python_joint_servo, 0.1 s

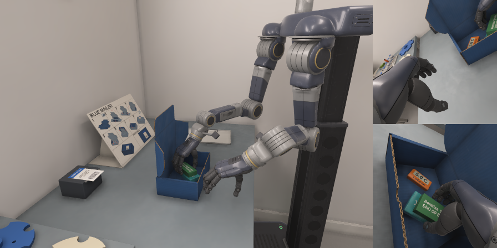R joints -29 21 -10 68 3 -52 2, 483 98 838, 0 0 -100, 80 60 0, 57, tips 15 10 125, 21 82 126, 4 83 126, -13 83 122, -28 85 109. L joints 27 -7 26 110 44 -79 -59, 359 370 928, 17 -3 -98, -97 14 -18, 72, tips 15 -3 125, 21 -90 126, 4 -91 125, -13 -92 121, -27 -93 108. Torso joints 697. Base. Camera 432 1014 1388, 5 -94 -35, -100 -4 -3
right.servo_j([-0.498, 0.375, -0.177, 1.183, 0.048, -0.900, 0.028])
right.gripper.move(0.057)
right.move_thumb(0.015, 0.010, 0.125)
right.move_index(0.021, 0.082, 0.126)
right.move_middle(0.004, 0.083, 0.126)
right.move_ring(-0.013, 0.083, 0.122)
right.move_little(-0.028, 0.085, 0.109)
left.servo_j([0.476, -0.117, 0.458, 1.916, 0.763, -1.381, -1.037])
left.gripper.move(0.072)
left.move_thumb(0.015, -0.003, 0.125)
left.move_index(0.021, -0.090, 0.126)
left.move_middle(0.004, -0.091, 0.125)
left.move_ring(-0.013, -0.092, 0.121)
left.move_little(-0.027, -0.093, 0.108)
torso.move(0.697)
base.move(0.000, 0.000, 0.000)

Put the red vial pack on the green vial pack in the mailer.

right.servo_j([-0.508, 0.361, -0.182, 1.288, 0.033, -0.991, 0.051])
right.move_thumb(0.015, 0.011, 0.125)
right.move_ring(-0.013, 0.084, 0.122)
left.servo_j([0.476, -0.117, 0.458, 1.917, 0.763, -1.381, -1.038])
left.move_thumb(0.015, -0.002, 0.125)
